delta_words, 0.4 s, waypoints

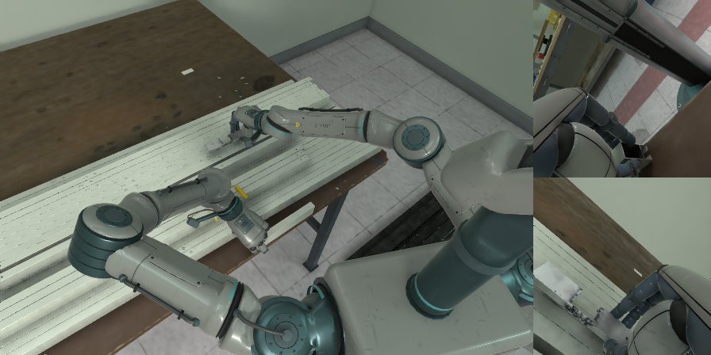R -5 839 822, -15 97 21, -61 -26 75, 19, tips 15 30 122, 24 64 123, 6 63 123, -8 29 65, -17 31 56. L 52 917 497, 25 94 23, -69 1 72, 14, tips 15 -32 122, 24 -60 122, 6 -62 123, -8 -29 64, -17 -31 57. Camera 950, 7 78 62, 100 -9 0

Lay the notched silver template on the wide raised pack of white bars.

R down 3 tipaway 0 close 15t502517495i499491498m500492497r500500499l501500501 L right 0 close 14t501496498i500502499m500503499r500500499l500500501
